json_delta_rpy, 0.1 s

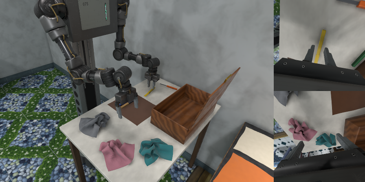R 589 -159 194, 21 0 -98, 0 100 0, 110. L 383 298 46, 0 0 -100, 99 16 0, 32. Base. Camera 1098 -664 822, -55 61 -57, 72 69 4

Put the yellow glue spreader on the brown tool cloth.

{"left": {"position": {"x": 0.6, "y": -0.1, "z": -4.5}}}
